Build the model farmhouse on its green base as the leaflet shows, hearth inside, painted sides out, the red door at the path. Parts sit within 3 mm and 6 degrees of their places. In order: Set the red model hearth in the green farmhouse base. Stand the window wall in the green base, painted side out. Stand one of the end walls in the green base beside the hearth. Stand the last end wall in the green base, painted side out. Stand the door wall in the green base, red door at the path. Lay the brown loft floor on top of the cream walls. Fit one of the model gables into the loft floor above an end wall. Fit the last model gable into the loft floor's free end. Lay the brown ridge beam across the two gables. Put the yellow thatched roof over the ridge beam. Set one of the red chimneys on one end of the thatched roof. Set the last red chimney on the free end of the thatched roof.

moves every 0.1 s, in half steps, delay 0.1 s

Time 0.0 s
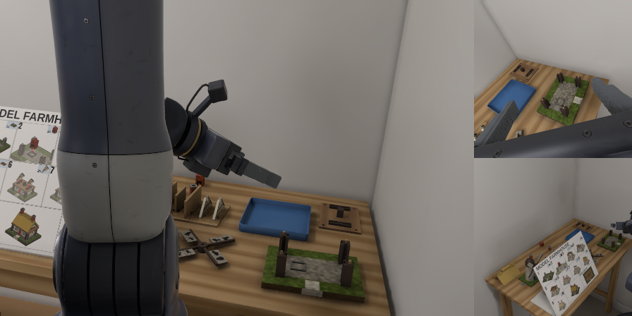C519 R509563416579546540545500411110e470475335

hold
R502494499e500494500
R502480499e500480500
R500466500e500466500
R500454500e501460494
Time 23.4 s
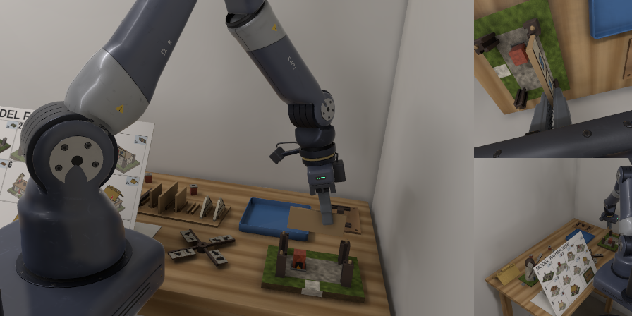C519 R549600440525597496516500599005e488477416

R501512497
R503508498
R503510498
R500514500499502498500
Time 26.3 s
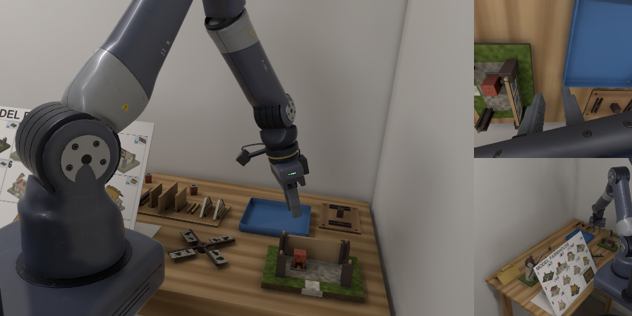C519 R532604464528596506478501598026e480478428

R435498571501464502500
R429498568501462502500
R426496563500462500500
R421496559500464500500
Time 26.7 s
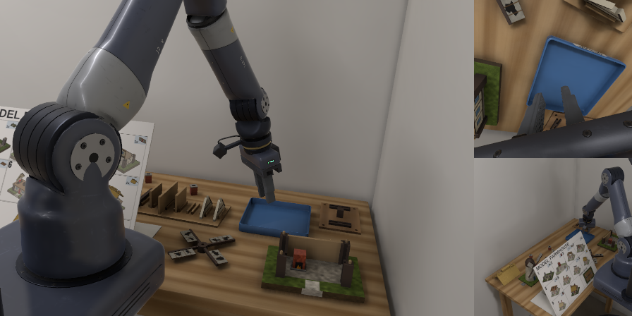C519 R519603478525596512455500589026e474478432

R415496553501464502500
R409496550503464501500
R406496545502464499500
R402496538500464500500
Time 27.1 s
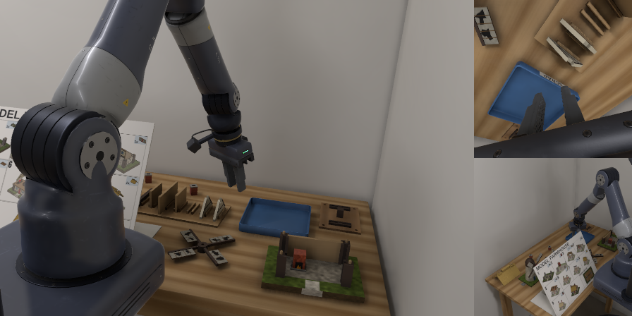C519 R501603490521596519433500574026e466477437

R398494533501466502500
R395494528503466501500
R394496526503466501500
R398496524502468499500
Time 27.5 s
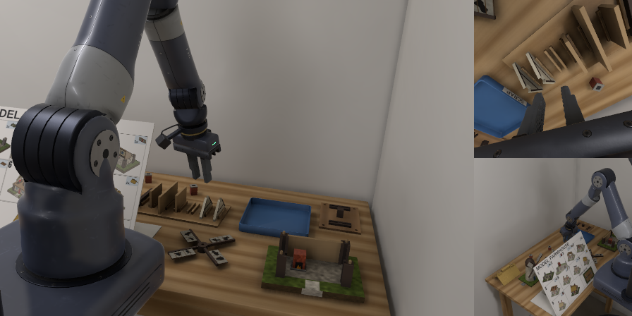C519 R475602499515596525414501551026e453475439

R399498523500468500500
R406502522501470502500
R430512519501476502500
R459520513501486502500
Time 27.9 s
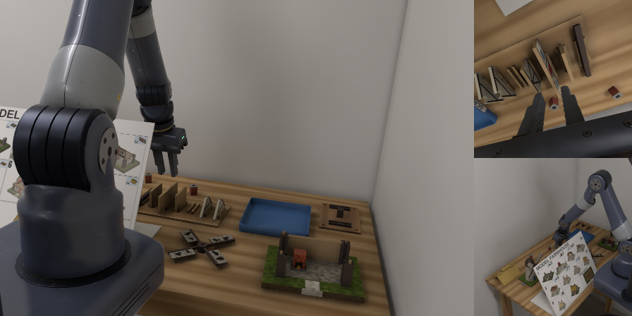C519 R454602504510596528405501530026e444476442

R483516506501494502500
R496506500
hold
hold
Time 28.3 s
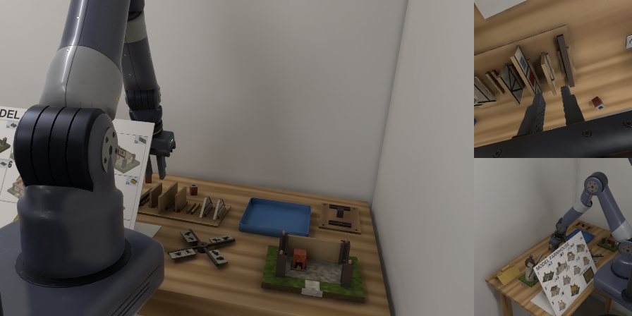C519 R450605506508596528403500525026e443477444

hold
hold
R503498498
hold
hold
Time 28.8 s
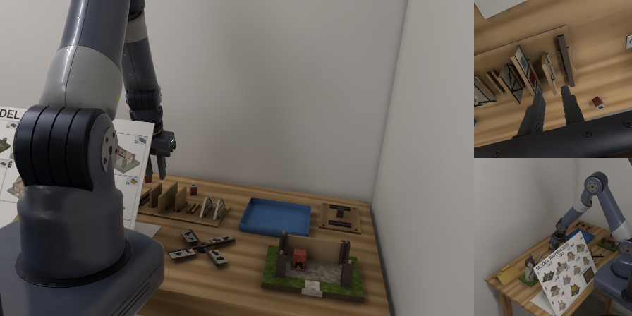C519 R451605506508596529403500526026e443477444

hold
R503514501
R505530504
R504538507
R503536505502500499500
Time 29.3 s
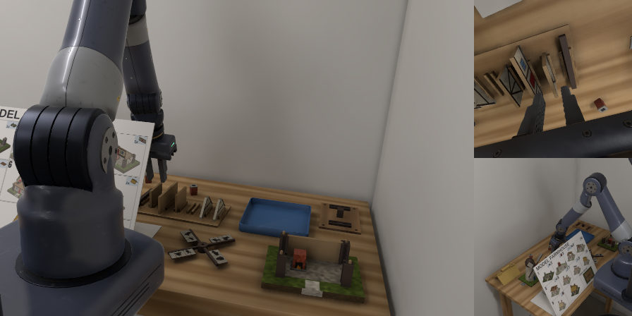C519 R451608506508596528403500526026e444479446

R502534503
R502530503
R503518501
hold
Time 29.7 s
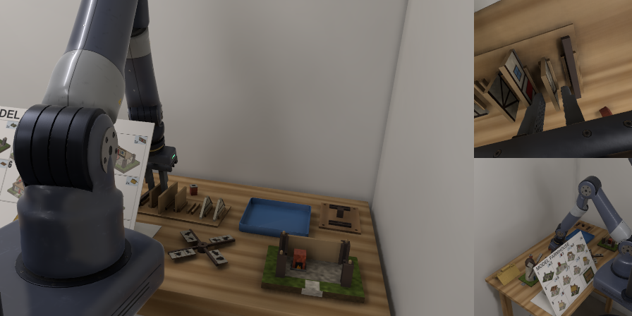C519 R452616507508595529403501526026e444485452

hold
hold
R499498498500500500474
hold
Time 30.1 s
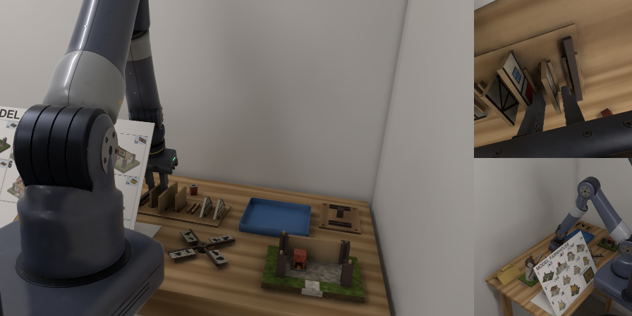C519 R452617508508595529403500526026e444485453

hold
hold
hold
hold
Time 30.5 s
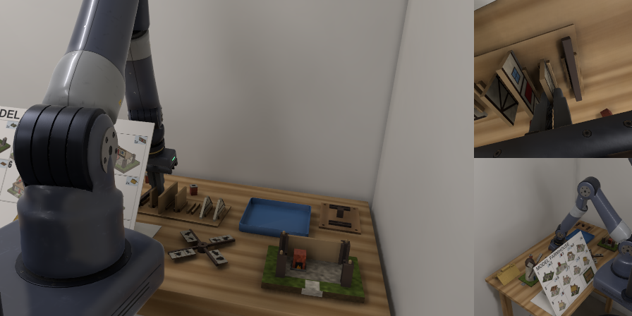C519 R451617508508595529403501526005e444485453

R502496499
R502482499
R503462498
R516440495
R534432491
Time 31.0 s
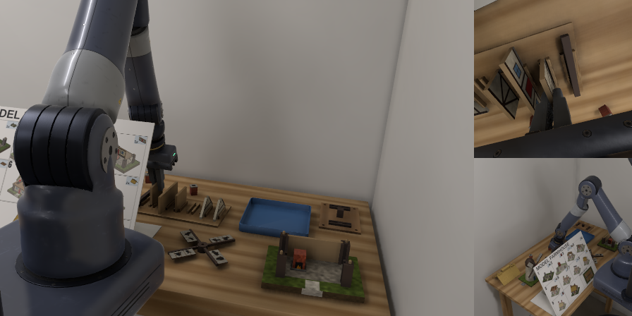C519 R452611507508595529403501526005e445480447

R562440486498496501500
R585454482
R597468479500496500500
R599480475499494498500
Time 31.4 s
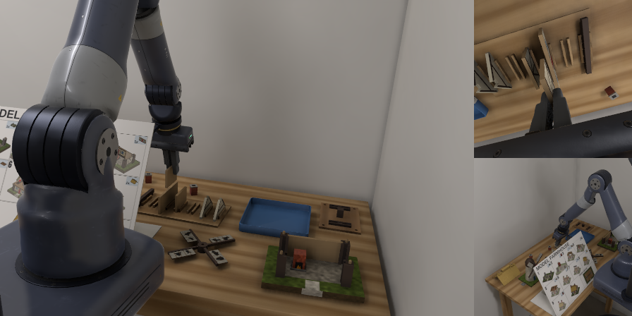C519 R464600505507596529403500524005e450475440

R598486462
R593488449497496499500
R586490437
R578494432497498499500
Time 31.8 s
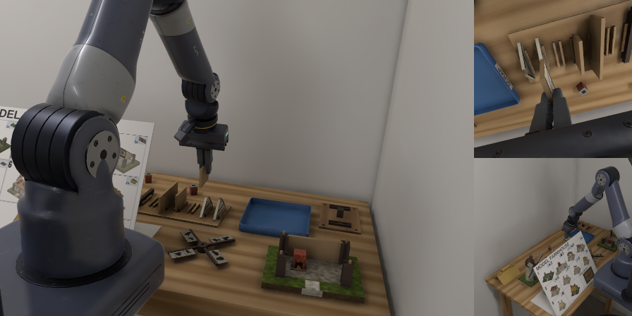C519 R485597497506596528402500520005e461473434

R570496423497498499500
R568496415497498499500
R563496411497498499500
R558498410
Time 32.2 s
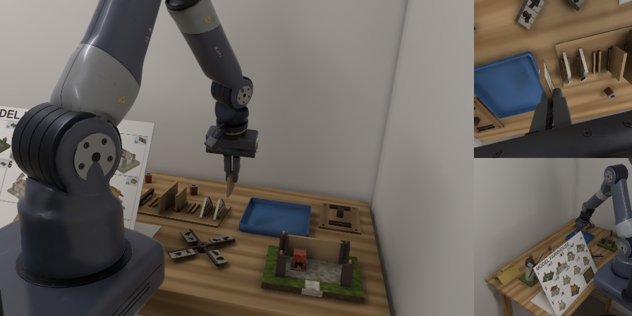C519 R501596481505596527402500518005e468471425

R556500406497500499500
R554500407496500500500
R551500409496498500500
R550500412
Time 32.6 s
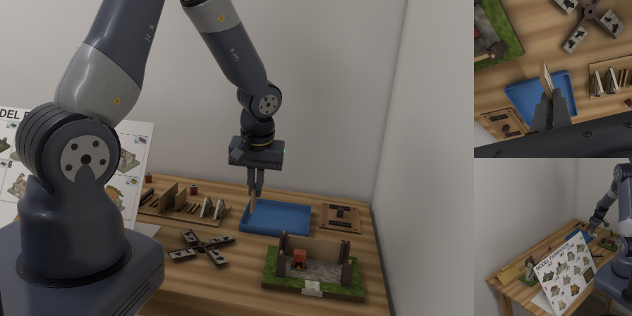C519 R515596459505597525402500517005e475469413

R547502416496500500500
R543506423495500499500
R534510440
R524512458
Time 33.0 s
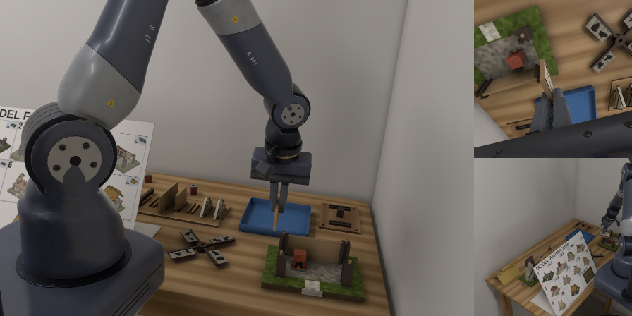C519 R524596443505597523401501517005e478470408

R512510477
hold
hold
R500498500
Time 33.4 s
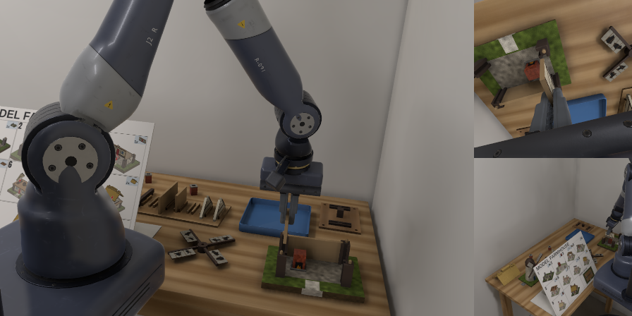C519 R527598437505597522401501517005e481471406

R500500500
R498510501
R498520504501500502500
R498522504
R499516503
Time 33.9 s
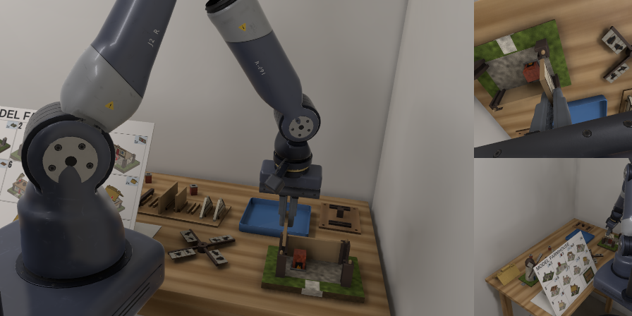C519 R527600437504597522401501517005e483472407

R499510503
R499508503
R501512502
R500514500
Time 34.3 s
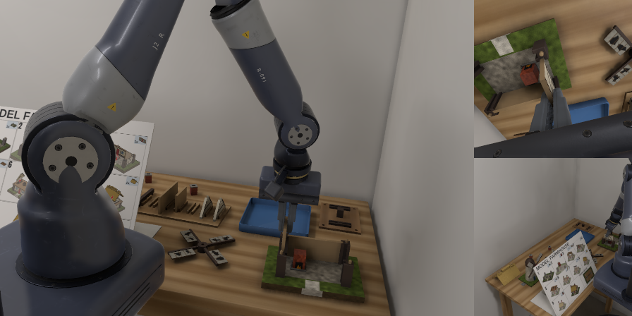C519 R527603438504597523401500517005e485473408

R500510500
hold
hold
hold
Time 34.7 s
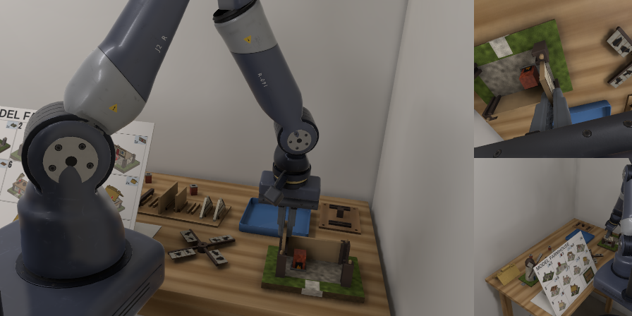C519 R527605438504597523401500517005e487474409

R500508500506498499500
R499518498512500497500
R501530497511500498500
R501538497504500500500
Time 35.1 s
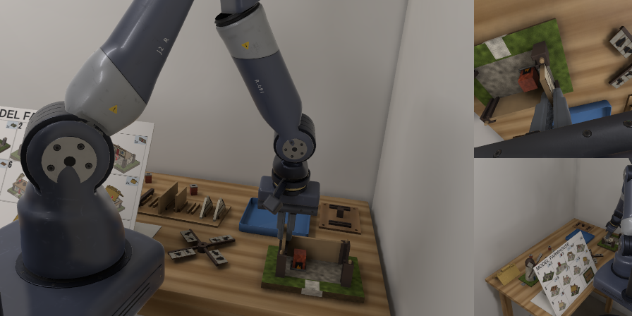C519 R527608438505596528401500517005e489475408

R501534497
R499522498500500500514
R500510500
R500502500500500500500
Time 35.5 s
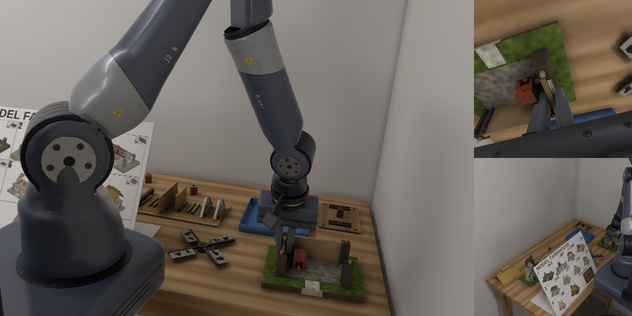C519 R527615437505596529401500516014e495480409

hold
hold
R499500498
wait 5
R497500502
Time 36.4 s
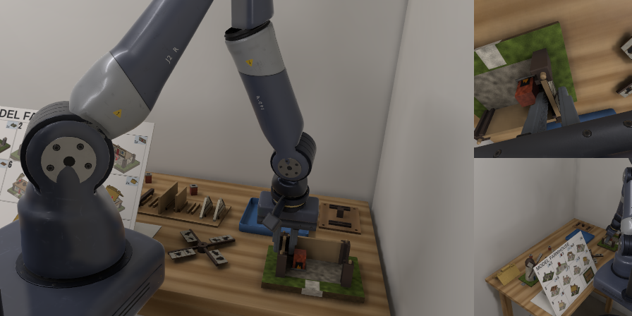C519 R527615437505596529401500516019e495480409

hold
hold
hold
R500476500
R498454504
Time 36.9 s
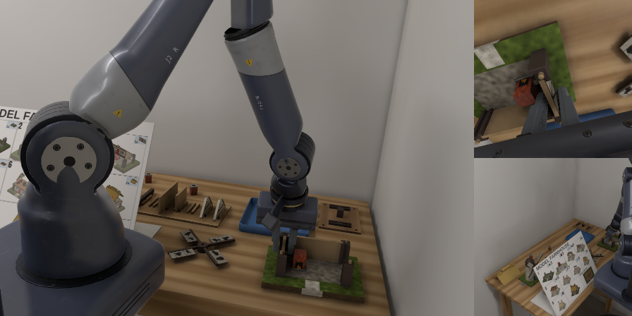C519 R527615438505596529401500516019e495480410

R486450523502502499500
R471458545503502498507
R458472570504502500500
R450484584504504500500
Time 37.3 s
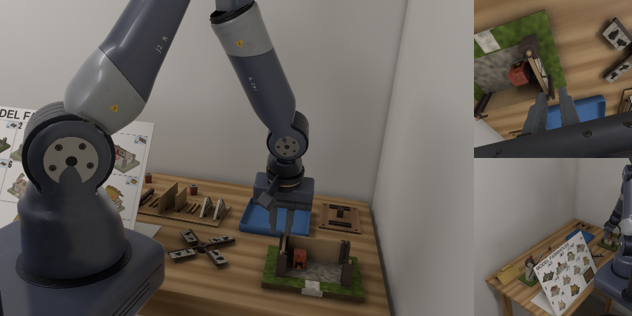C519 R524605443506595530402501517019e486474409

R448490589504504500500
R445490591506504499500
R446490588506504499500
R446492588504504500500
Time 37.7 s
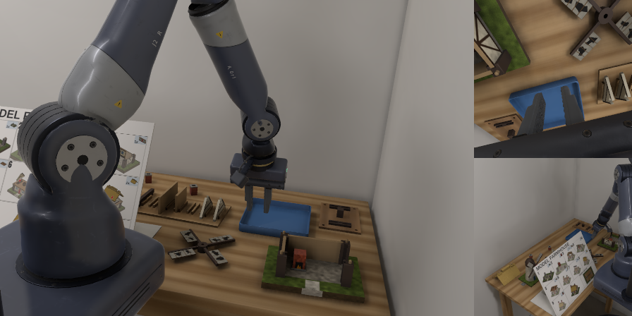C519 R513603462508594533402501520026e478472418

R443492588504504500500
R439492585504504500500
R434494581501504502500
R430496574497504502500
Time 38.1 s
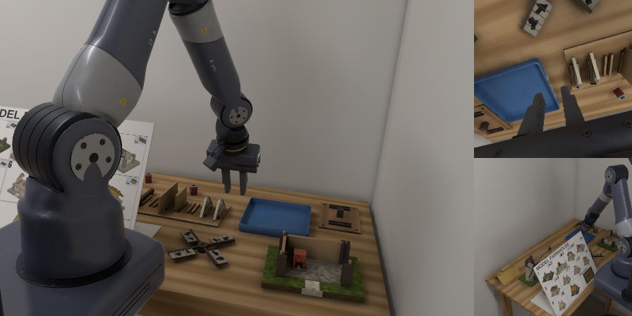C519 R500601481510593535403501524026e469473427

R421498563492502502500
R412502552489502504500
R409506536485502507500
R413512522483502506500
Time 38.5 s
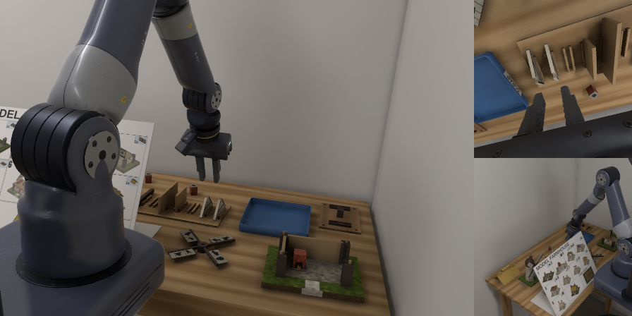C519 R483601495509595529403501525026e460474436

R433516512484500505500
R456518508489500504500
R479512503495500503500
hold
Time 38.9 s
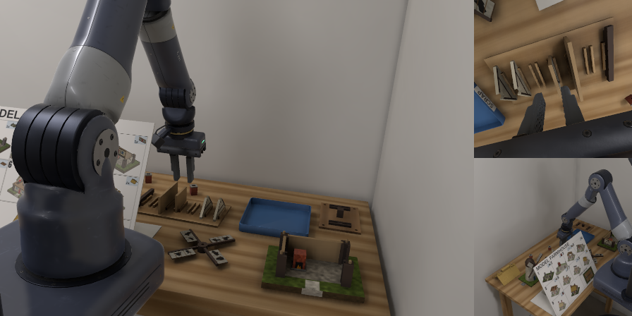C519 R468605500506598517403501526026e453478443

hold
hold
hold
hold
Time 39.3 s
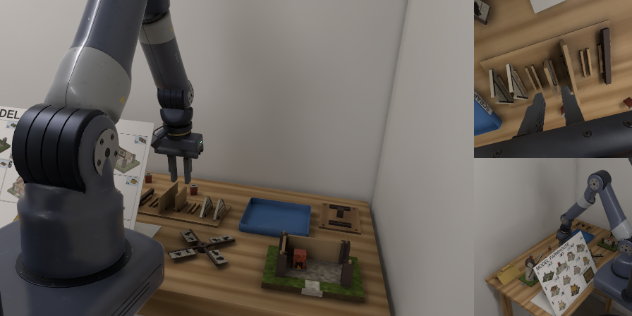C519 R467605500505598517403501526026e453478443

hold
R502498496
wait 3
R500516500
R500532500
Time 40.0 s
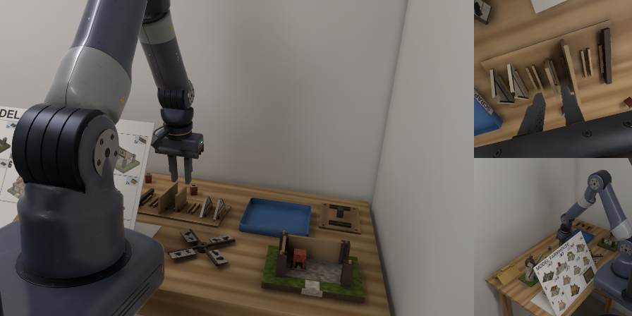C519 R468605499505598517403501526026e453478442

R501538502
R501536502
R503534501
R503532501
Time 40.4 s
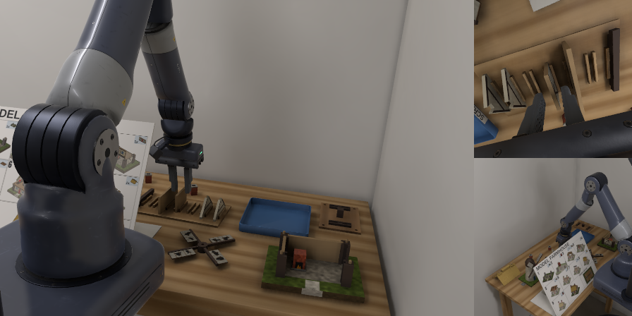C519 R468613500505598517403501526026e454482448

R502518499
R499506498
hold
hold
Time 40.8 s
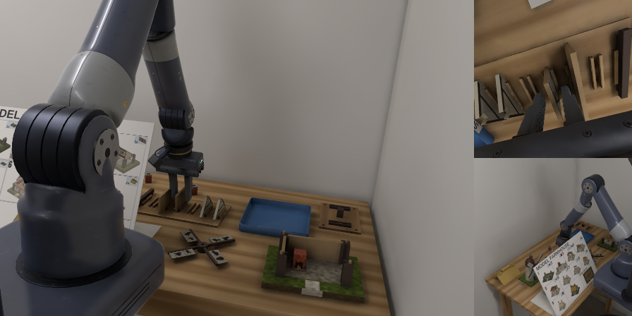C519 R468617500505598517403501526026e455485451

R502498499500500500474
hold
hold
hold
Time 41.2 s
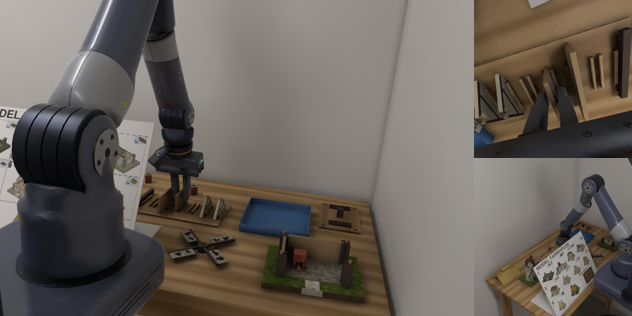C519 R468617500505598517403501526008e455485451

hold
hold
R501496497
R501480497
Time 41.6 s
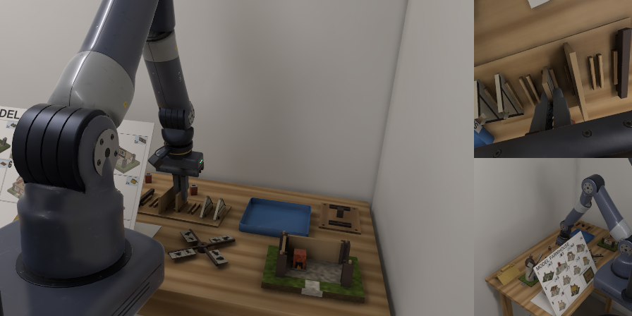C519 R468617500505598517403501526005e455485451

R501462497500502500500
R509442492500508500500
R519434484500516500500
R528450476500526500500
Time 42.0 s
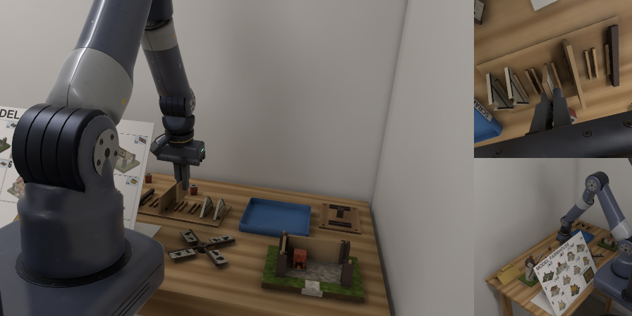C519 R469608499506598517405501530005e454480446

R536472471498536501500
R542488468498540501500
R541494466500538500500
R541494466500538500500
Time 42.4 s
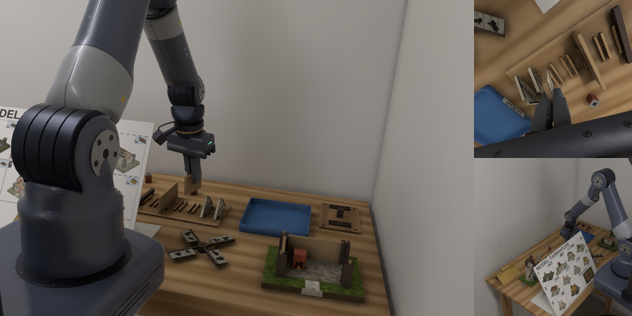C519 R477602493510598514416500554005e456475439

R541496466498538501500
R541496466498538501500
R541496466500538500500
R539496467500538500500
